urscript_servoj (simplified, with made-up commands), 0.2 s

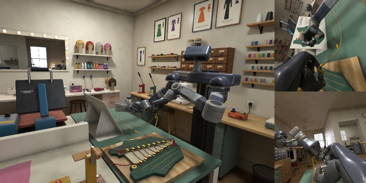R joints 44 51 -59 62 141 -99 -42, 438 -122 1060, -62 71 -32, 40 64 65, 11, tips 18 29 106, 17 66 108, 6 44 74, -10 40 66, -21 39 59. L joints 24 84 -78 121 50 -83 29, 420 -3 1047, 35 20 -91, -55 84 -3, 0, tips 17 -36 106, 19 -56 108, 7 -45 62, -10 -43 56, -22 -42 50. Torso joints 587. Base. Camera 1050 762 1380, -52 -84 -17, -85 53 3
right: servoj([0.7661, 0.8970, -1.0379, 1.0809, 2.4565, -1.7226, -0.7276])
right: rq_move(224)
right: set_thumb([0.018, 0.029, 0.106])
right: set_index([0.017, 0.066, 0.108])
right: set_middle([0.006, 0.044, 0.074])
right: set_ring([-0.010, 0.040, 0.066])
right: set_little([-0.021, 0.039, 0.059])
left: servoj([0.4192, 1.4722, -1.3693, 2.1051, 0.8795, -1.4536, 0.5089])
left: rq_move(254)
left: set_thumb([0.017, -0.036, 0.106])
left: set_index([0.019, -0.056, 0.108])
left: set_middle([0.007, -0.045, 0.062])
left: set_ring([-0.010, -0.043, 0.056])
left: set_little([-0.022, -0.042, 0.050])
set_torso([0.587])
set_base([0.000, 0.000, 0.0000])

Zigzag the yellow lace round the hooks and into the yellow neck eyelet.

right: servoj([0.6741, 1.0078, -1.0181, 0.9937, 2.3848, -1.8486, -0.9283])
right: rq_move(225)
right: set_thumb([0.017, 0.028, 0.106])
right: set_index([0.017, 0.066, 0.107])
right: set_little([-0.021, 0.040, 0.058])
left: servoj([0.5991, 1.3655, -1.3918, 2.1626, 0.8903, -1.3816, 0.5020])
left: rq_move(255)
left: set_thumb([0.021, -0.056, 0.093])
left: set_index([0.023, -0.035, 0.093])
left: set_ring([-0.011, -0.042, 0.056])
set_base([0.000, 0.000, 0.0001])
